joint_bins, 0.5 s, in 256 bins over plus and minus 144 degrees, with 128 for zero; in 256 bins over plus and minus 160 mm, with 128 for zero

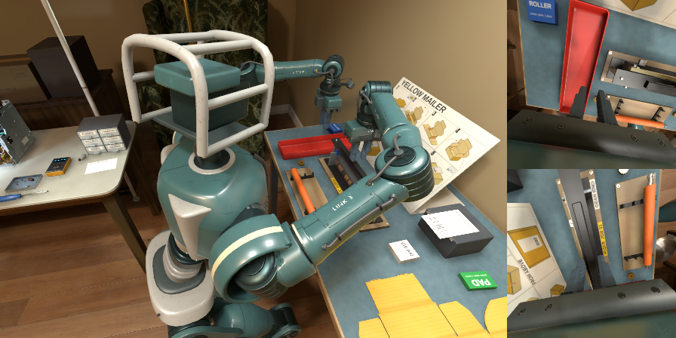R joints 115 2 -102 67 -62 91 -16, 487 34 150, -1 0 -100, -98 20 1, 24. L joints 109 44 -93 86 -77 101 -149, 502 243 147, 0 0 -100, -20 -98 0, 20. Torso joints 242. Base. Camera -46 -460 679, 26 71 -66, 93 -37 -3

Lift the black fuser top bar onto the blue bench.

127 128 127 129 127 126 128 55 128 128 128 128 128 128 128 47 128 128 128 128
